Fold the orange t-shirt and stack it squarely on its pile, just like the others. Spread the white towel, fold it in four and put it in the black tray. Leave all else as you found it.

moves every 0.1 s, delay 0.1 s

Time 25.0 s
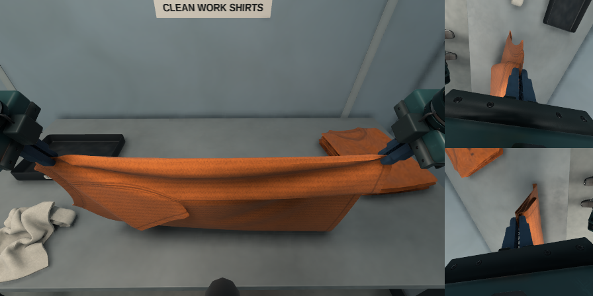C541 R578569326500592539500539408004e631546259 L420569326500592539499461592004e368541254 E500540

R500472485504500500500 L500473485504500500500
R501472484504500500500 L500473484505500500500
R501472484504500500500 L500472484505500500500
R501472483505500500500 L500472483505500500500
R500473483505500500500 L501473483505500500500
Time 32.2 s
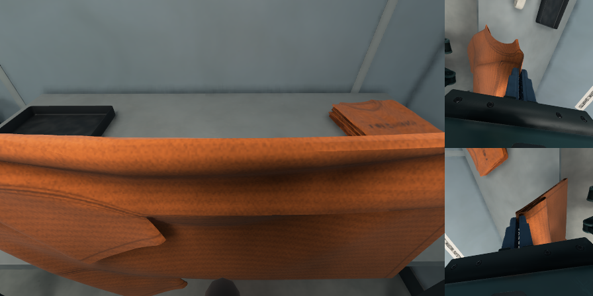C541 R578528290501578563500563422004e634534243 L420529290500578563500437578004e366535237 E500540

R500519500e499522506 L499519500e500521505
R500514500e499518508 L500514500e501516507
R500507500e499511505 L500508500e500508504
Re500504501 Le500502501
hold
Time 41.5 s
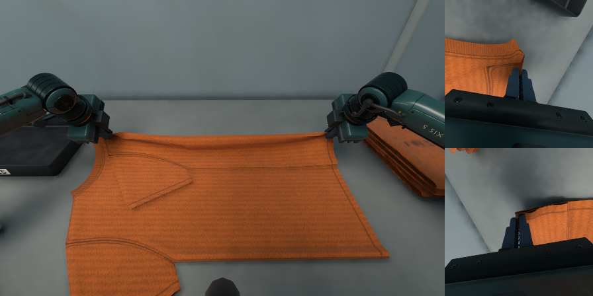C540 R578594379500585552501552415004e615556285 L420595378500585553500447585004e383551283 E500540

R500511516496500500500 L500511517497500500500
R500512516496501500500 L500511516497500500500
R501513516495501499500 L499512516495500500500
R500513516493500499500 L499513516492500500500
R500511514492500500500 L500512514492500500500
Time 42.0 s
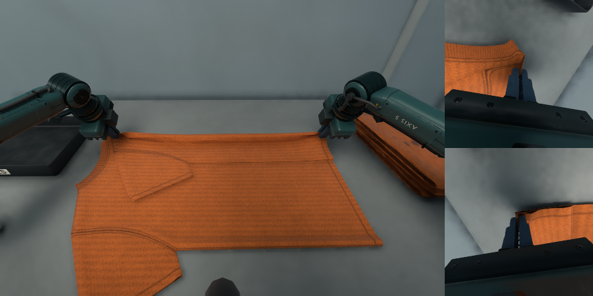C540 R578600387500589545500545411004e606557293 L420601387500589546500454589004e392553291 E500540

R500510511493500500500 L500510512493500500500
R500508508495500500500 L500507509495500500500
R500506506496500500500 L500504506496500500500
L500502503
L500501501
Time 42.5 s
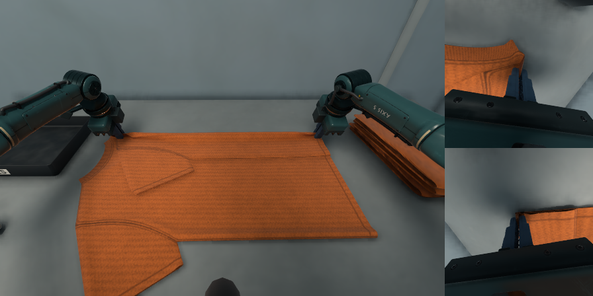C541 R578605393500594534500534406004e595556301 L420606392500594535500465594004e403553300 E500540

hold
hold
hold
hold
R500500501500500500526 L500500500500500500526
hold
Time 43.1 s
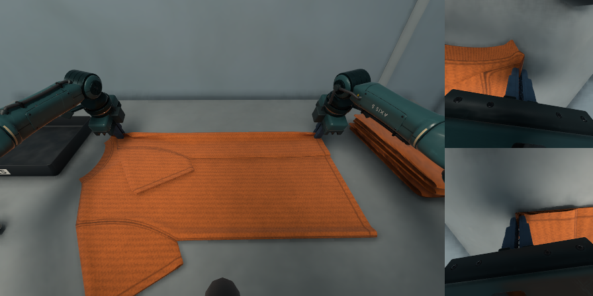C540 R578605393500594534500534406004e594556301 L420606393500594534500466594004e404553300 E500540

R500500500
hold
hold
hold
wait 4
R500500502 L500500501
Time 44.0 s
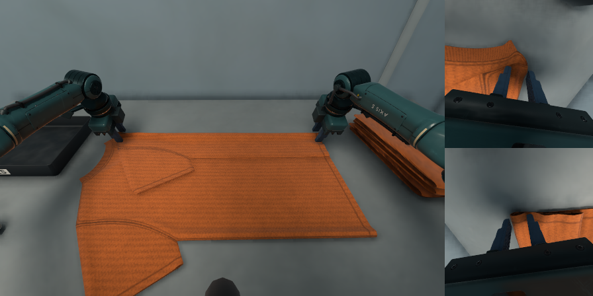C541 R578605393500594534500534406030e594556301 L420606393500594534500466594030e404553300 E500540

R500500505 L500499504
R499499509 L500498508
R499497511 L499497510
R500495513 L499495512
R500492514 L500491514
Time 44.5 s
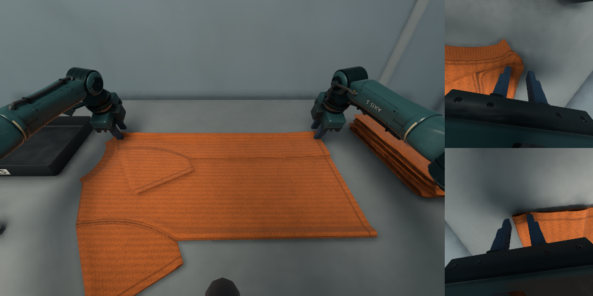C541 R578604397500594534500534406030e590555303 L420605396500594534500466594030e407553302 E500540

R499490512 L501489513
R500487509 L500488508
R500486505 L499487505
R500485503 L500486503
R500486502 L500485502
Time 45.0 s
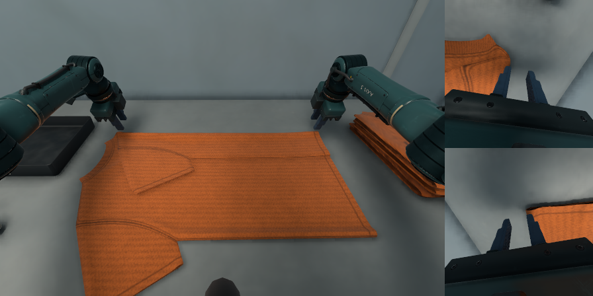C540 R578598401500594534500534406030e581550308 L420599401500594534500466594030e416549307 E500540

R500486501 L500486501
R500488501 L500488501
R501491501 L500491500
R500495500 L500495500
hold
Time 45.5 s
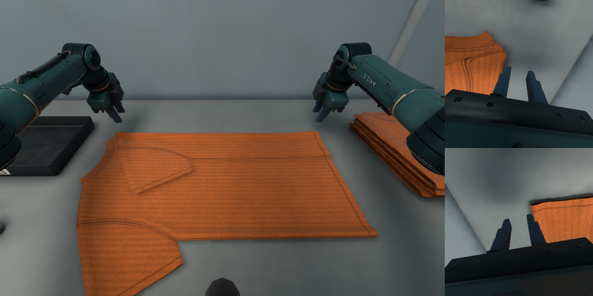C541 R578592402500594534500534406030e580546308 L420593401500594534500466594030e416545307 E500540

R500500500
L500500500
hold
R500498500 L500498500
R500493500e500494500 L500493500e501491501
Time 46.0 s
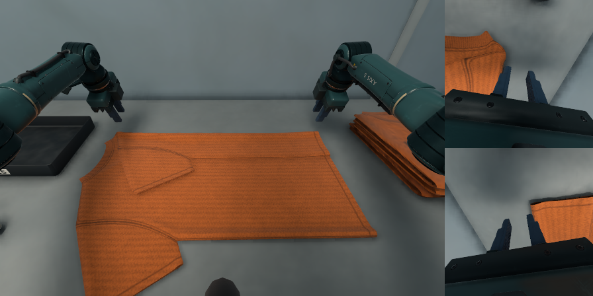C541 R578592402500594534500534406030e580546308 L420593401500594534500466594030e416545307 E500540

R500486500e500486500 L500486500e501483501
R500479500e500479500 L500479500e501477501
R500475500e500476500 L500475500e501475501
R500472500e500474500 L500471500e501474501
R500473500e500475500 L500472500e501475500
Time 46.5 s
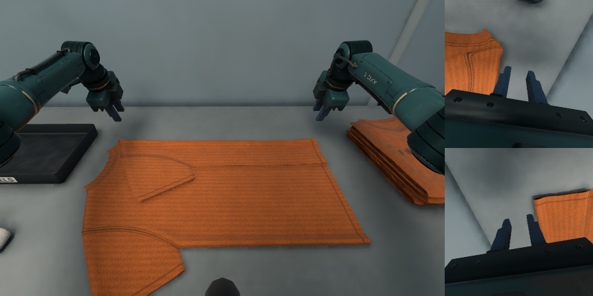C541 R578591402500594534500534406030e580547308 L420592401500594534500466594030e417545307 E500540

R500475500e500476500 L500476500e501476500
R500477500e500477500 L500478500e500477500
R500478500e500477500 L500478500e500477500
R500478500e500477500 L500477499e500477500
R500477500e500477500 L500477499e500477500
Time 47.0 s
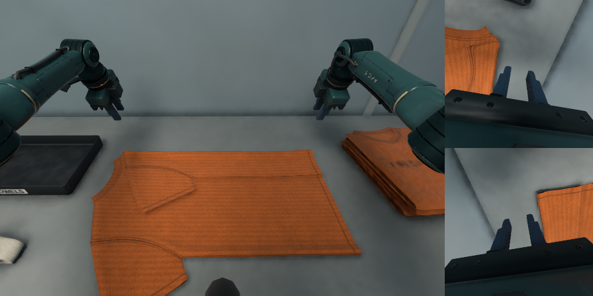C541 R578590402500594534500534406030e580546308 L420591401500594534500466594030e417545307 E500540

R500479500e501478500 L500479500e501477500
R500484500e500481500 L500484500e501480500
R500492500e500489500 L500492500
hold
hold
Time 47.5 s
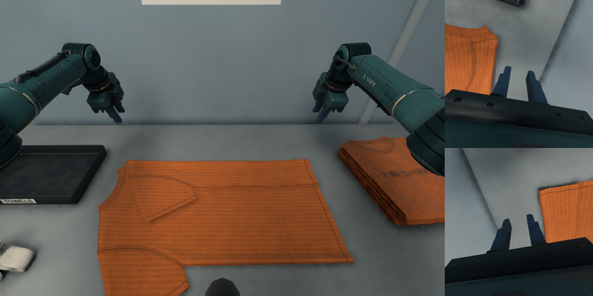C540 R578592402500594534500534406030e580546308 L420593401500594534500466594030e416545307 E500540

hold
L500498500
R500499500500500500510 L500499500500500500510
R500501496 L502501495499500500500
R500504490499500500500 L504503488
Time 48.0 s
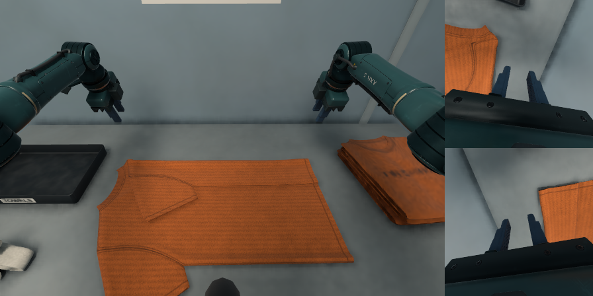C541 R578592402500594534500534406038e580546308 L420592401500594534500466594037e416545307 E500540

R501507483498500500500 L505506478498500500500
R501508478497500500500 L507509469497500500500
R501511472497500500500 L509511462496500500500
R500512470497500500500 L511512458496500500500e468506479
R501513468496500500500 L511513457496500499500e470504477
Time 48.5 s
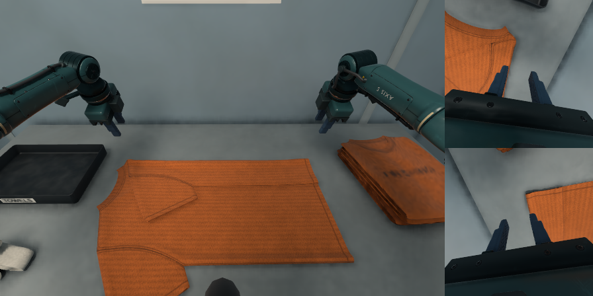C541 R578596391500595531500531405040e593551302 L424597387499595530500470595040e402549299 E500540

R500512468496499500500 L511513457496500499500
R500513468496500500500 L511513457496500500500
R500513469496500500500 L512513457495500500500
R501513469496500501500 L511513457495500500500
R501512469496500501500 L511513457496500500500
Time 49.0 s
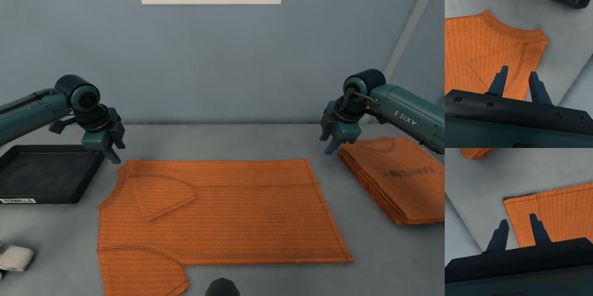C540 R578603374501597524501524403040e606556293 L429604364500597524500476597040e389552288 E500540

R501512468496500500500 L511513457496501500500
R500513468496500500500 L511513457495500499500
R500513469496500500500 L511513457495500499500
R500513469496500500500 L511513457496500500500e490500486
R500513468496500500500 L511513457496500500500
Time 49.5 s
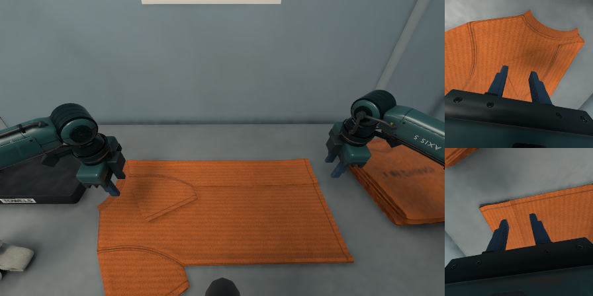C541 R578610358500598518500518402040e615558284 L435610341500598517500483598040e381554279 E500540

R501512468496500500500 L511512458496500500500
R501513468496500500500 L511513458496500500500
R501513469496500500500 L511513458496500500500
R500513469496500500500 L511513457496500500500
R500512469496500500500 L511512457496500500500
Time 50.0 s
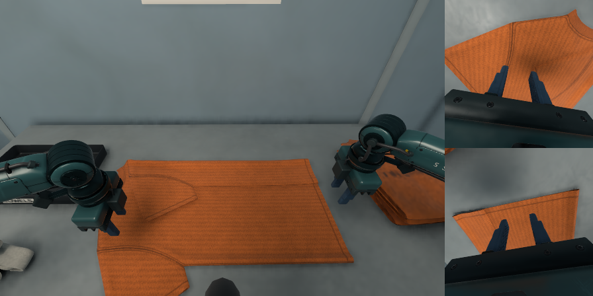C541 R578617341501599511500511401040e621559275 L441617319500599511500489599040e377556273 E500540

R500512469496500500500 L511512457496500500500
R501513468496500500500 L511513458496501500500
R501513468496500501500 L511513458496500500500
R500513468496499501500 L511512458496500500500e500506497
R500512471497500500500 L510511461496500500500
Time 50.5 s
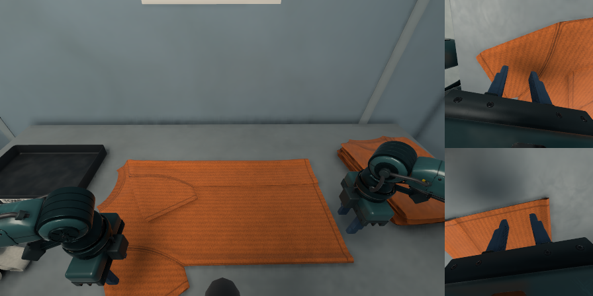C541 R579624324500600505500505400040e626559266 L446624296500600505500495600040e376559268 E500540

R500510475497500500500 L509510466496500500500
R500508481497500500500 L507508473497500500500
R500506485 L505506480
R501503491499500500500 L503504488499500500500
R500501496
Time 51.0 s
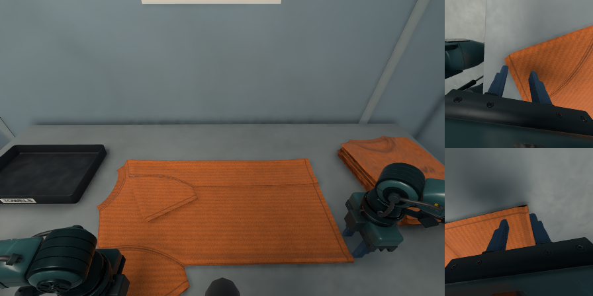C541 R579628313500600500500500400040e629558260 L450628281500600500500500600040e376563267 E500540

hold
hold
R500501501 L500501500
R500509502 L500510500
R499518504 L500519501
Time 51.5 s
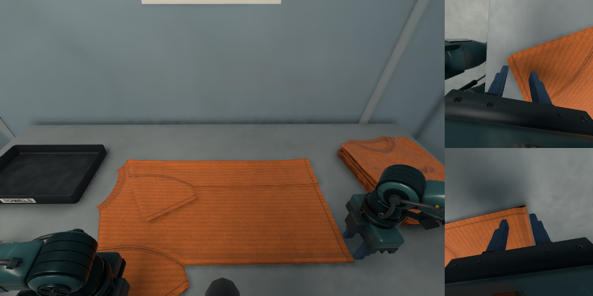C540 R579629313500600500501500400040e629558260 L450629281500600500500500600040e377563267 E500540

R498522505 L500524501
R498520506 L500522501
R499513503 L500514501
R500505501
hold
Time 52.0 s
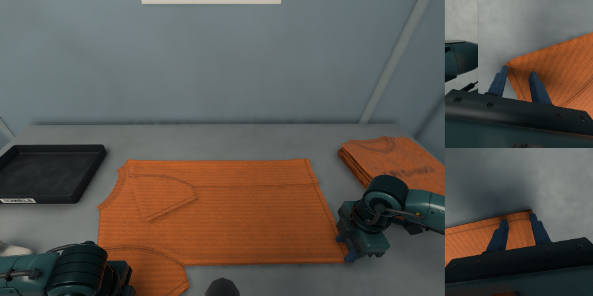C541 R578638315500600500501500400040e627562262 L451639281500600500500500600040e378567267 E500540

hold
R500500500
R500502500 L500502500
R500503500 L500503500
R499503500 L500503499
R500503500 L500502499
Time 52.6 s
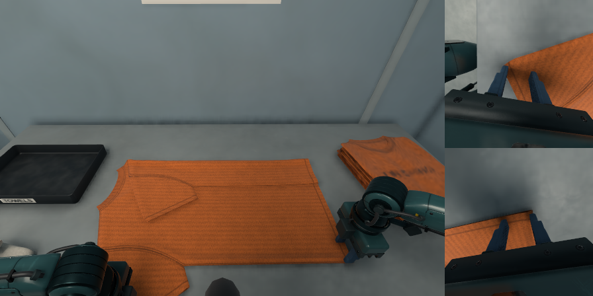C541 R578639315500600500501500400040e627563262 L450639281500600500500500600040e378568267 E500540

R500503500 L500503500
R500503500 L500503501
R500503500 L500503500
R500504500 L500503500
R500504500
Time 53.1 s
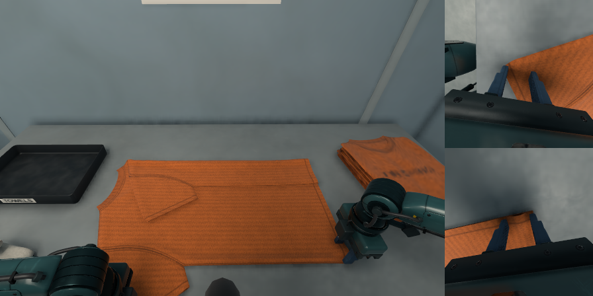C540 R578640315500600500501500400040e626563262 L450641281500600500500500600040e378568267 E500540

hold
hold
R500504499499500500497 L500502500500500500497
R500503499
R500503499499500500497
L500503500499500500497
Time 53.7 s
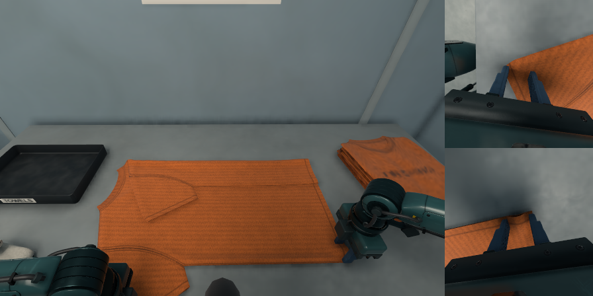C540 R578640315500600500501500400037e626563263 L451641281500600501500499600037e378568267 E500540

R500503499499500500497
L500502500499500500497
R500503499499500500497
L500502500500500500497
R501503499499500500497
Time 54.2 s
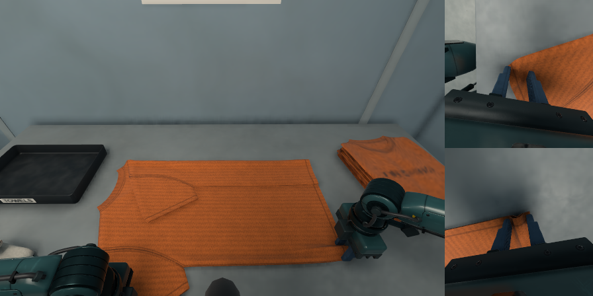C540 R578640315501600500501500400029e626564263 L451641281500600500500500600031e378568267 E500540

L500503500500500500497
R501503499500500500497
L500502500499500500497
R500503499499500500497
L499502500500500500497
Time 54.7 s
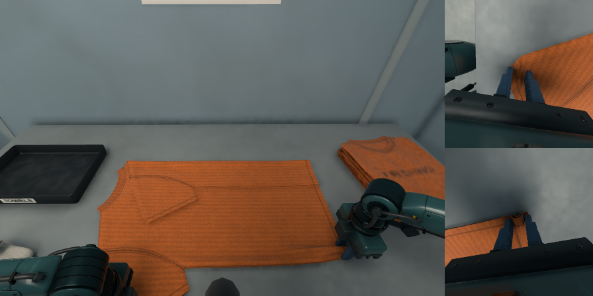C540 R578640316500600501501501400023e626563262 L451641281500600500500500600023e378568267 E500540

R500503499499500500497
L500503499500500500497
R501503499499500500497
L500503500499500501497
R501504499499500500497
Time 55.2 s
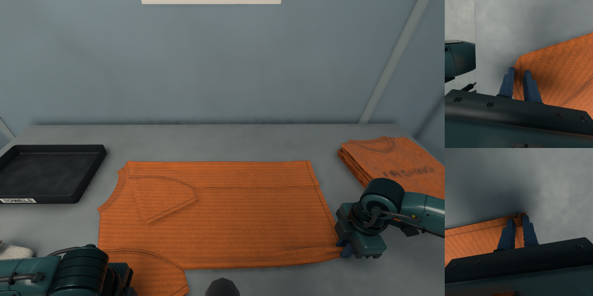C540 R578640316500600500501500400015e626564263 L451641281501600501500499600017e378568267 E500540

L499502500500500500497
R500503498500501500497
L500503500500500500497
R500503499499500500497
L499502500499500500497
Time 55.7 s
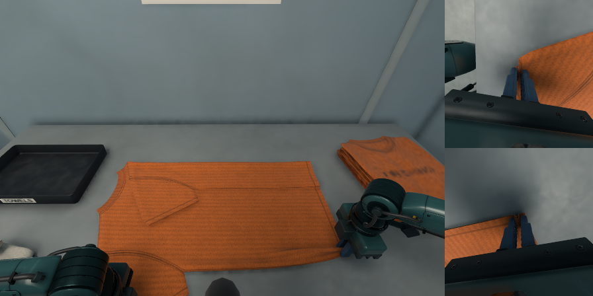C540 R578640315500600501500501400009e626563262 L451641281500600500500500600009e378568267 E500540

hold
L500503500
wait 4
R501504499
L500502500
R500503499
hold
L500503500
hold
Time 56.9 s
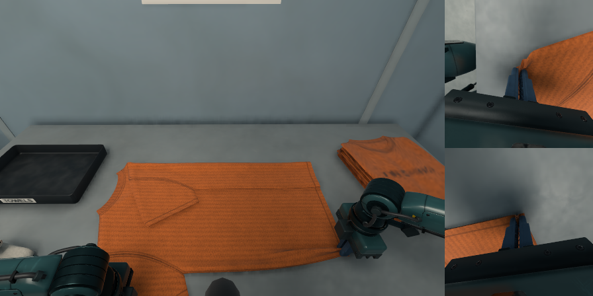C540 R578640315500600500500500400004e626564263 L451641281500600500500500600005e378568267 E500540

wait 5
L500501500
R501501499 L500497500
R501499500 L500491501501500500500
R500495501 L500482504
R500491502 L500476505501500500500
R500490503501500501500 L500474507502500500500
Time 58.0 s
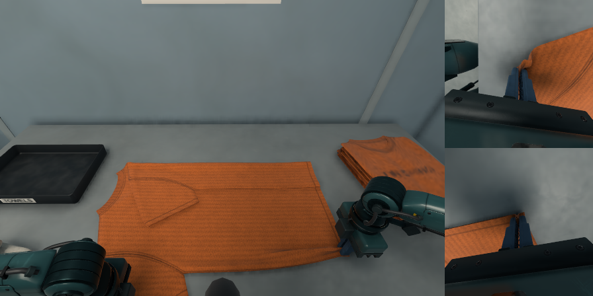C541 R578639315500600500500500400004e626563263 L451635282500600501500499600004e378567267 E500540

R500490503 L500474509
R500490504 L500474511502500501500
R500490504 L500475512
R500491505 L500477515502500500500
R500492505501500500500 L500477518
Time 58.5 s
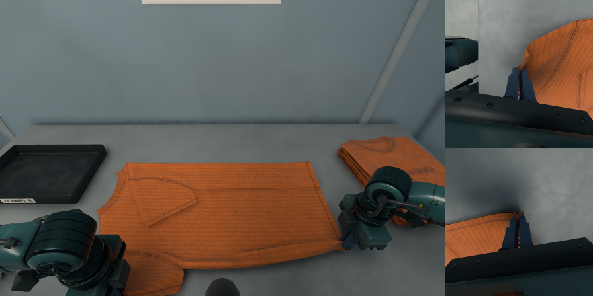C541 R578633317499600501500501400004e627561262 L451621287500600504500496600004e377562269 E500540

R500492506 L500477520502500500500
R500492506 L500479522
R500493507 L500481523502500500500
R500494507501500500500 L500483524
R500495507 L500486524502500500500
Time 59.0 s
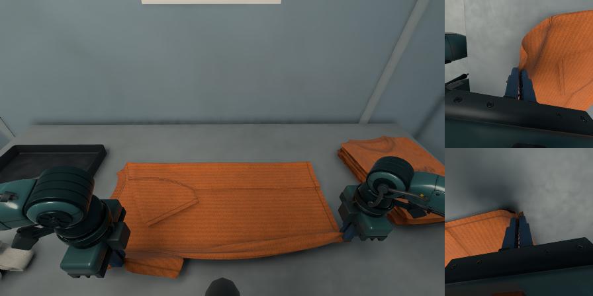C541 R578629321499600502500502400004e627561264 L450610299500600507500493600004e378557273 E500540

R500496507 L500488525
R500496508 L500489526502500500500
R500496509 L500489528e504492510
R500496509501500500500 L500490529502500500500
R500497508 L500491529502500500500
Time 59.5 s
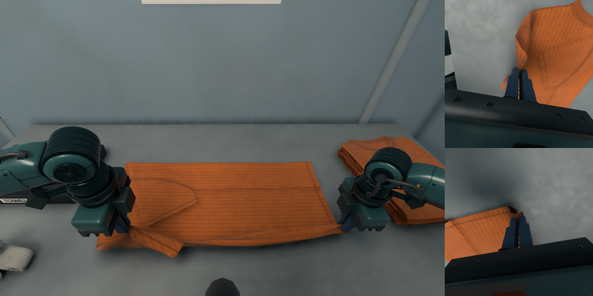C541 R578627325499600503500503400004e626561266 L450604313500600510500490600004e380554278 E500540

R501498508 L500493529502500500500
R500498509 L500495529502500500500
R500498509501500500500 L500497529502500500500
R500499509 L499499529502500500500
R500500508 L499501529502500500500
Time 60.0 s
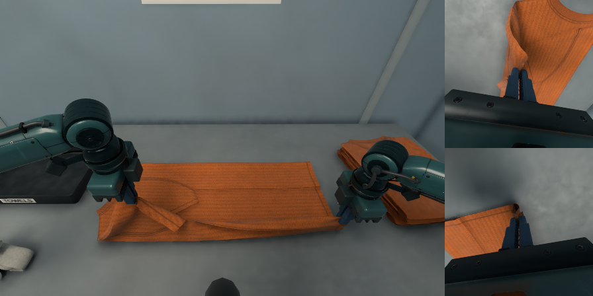C541 R578626329499600504500504400004e624561268 L451601328500599513500487599004e384553284 E500540

R500501508 L500502530502500500500
R500502509501500500500 L500504530502500500500
R500502509 L500506530502500500500
R500502509 L500507529502500500500
R500502508 L500508528502500500500
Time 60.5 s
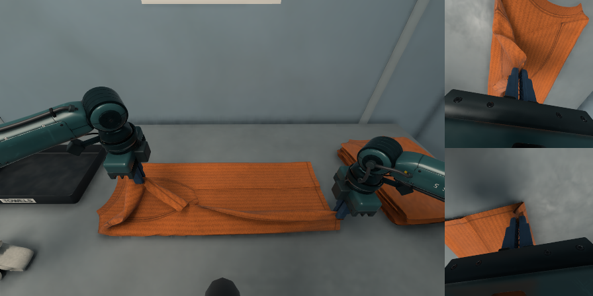C541 R578626334499600505500505400004e623562271 L450603344500599515500485599004e390554289 E500540

R500503508501500499500 L499509528503500500500
R500503508 L499509527
R500503508501500500500 L500511526502500500500
R500504507 L500513525502500500500
R500505507 L500516524503500500500e512502509
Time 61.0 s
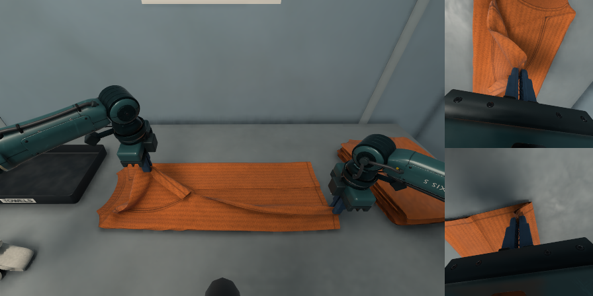C541 R578628338500600506500506400004e621564273 L450608358499598518500482598004e396556294 E500540

R500507506 L499518524
R500507506501500500500 L499520523502500500500
R500508506 L500522520502500500500
R499508505501500500500 L500523517503499500500
R500508504 L500524514
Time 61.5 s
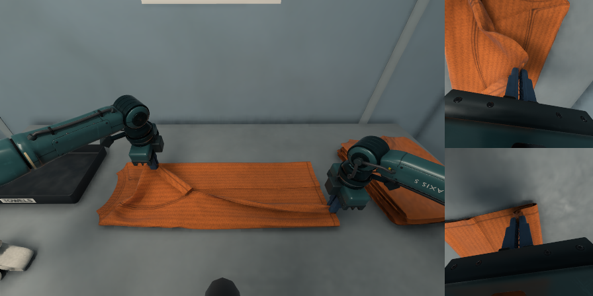C541 R578631341500600507500507400004e619565275 L450618370500598521500479598004e403559298 E500540

R500508503501500500500 L500526511502500500500
R500508503 L500526510503500500500
R500508502 L500524507
R500507501 L500521505502500500500
R500506501501500500500 L500517503
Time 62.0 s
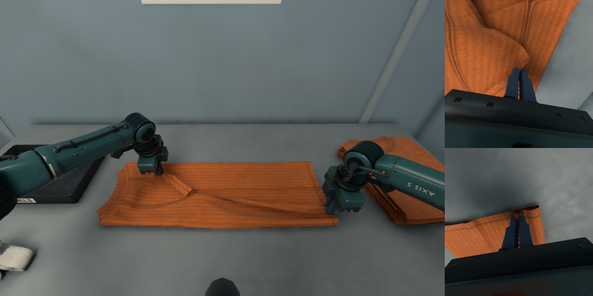C541 R578635343500600508500508400004e618567276 L450631375500597525499475597004e409565299 E500540

R500505501 L499512502
L500506501501500500500
hold
hold
hold
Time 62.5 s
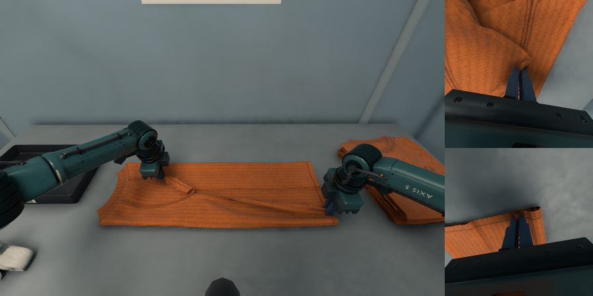C540 R578637343500600509500509400004e617568276 L450636376500597526500474597004e410568299 E500540

hold
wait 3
R500499499 L500498498499500500500
R500497499499500500500 L500496497
R500496498 L500494495498500500500
R500496498499500499500 L500494494497500499500
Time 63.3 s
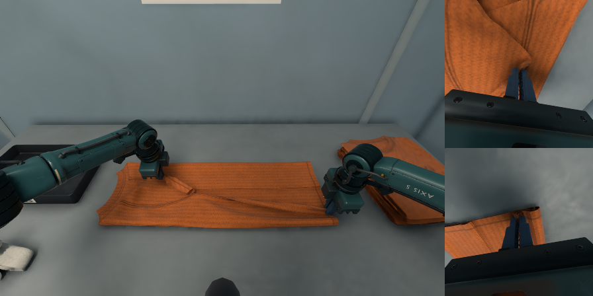C541 R578636343500600508500508400004e617567276 L450635375499597525500475597004e410567299 E500540

R500498497498500499500 L499497493497500499500
R499500497 L500500492497500500500
R500502497 L500505492496500500500
R500504497499500500500 L500507493497500500500
R500505497 L500507495498500500500
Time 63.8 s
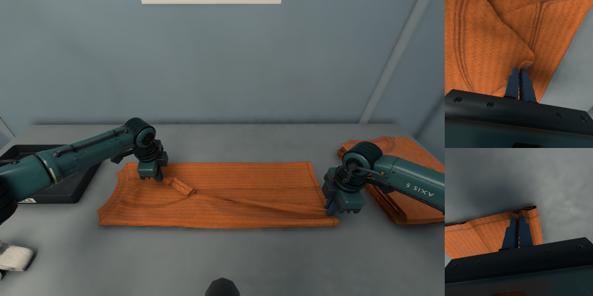C541 R578636341500600506500506400004e618567276 L450634371500598520500480598004e408567299 E500540

R500504498 L500506496
L500503498499500500500
hold
hold
hold
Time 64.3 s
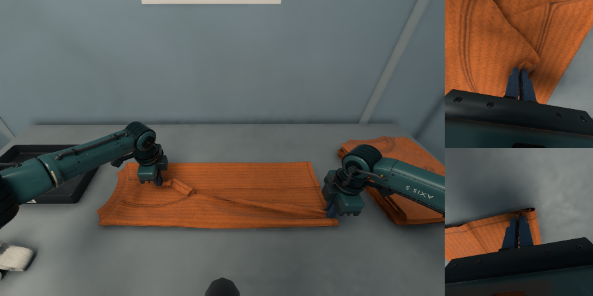C540 R578637341500600505500505400004e617568276 L450636370500599517500483599004e409568298 E500540

hold
R500501500500500500526 L500500500500500500526
hold
hold
hold
hold
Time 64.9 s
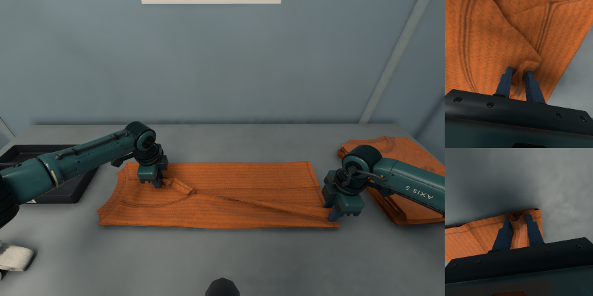C541 R578637341500600505500505400030e617568276 L450636370500599517500483599029e409568298 E500540

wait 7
R499500503 L501501503
R499501506 L502501506
R499501509 L503501509
R499502511 L504501511
R499502513500500501500 L504502513
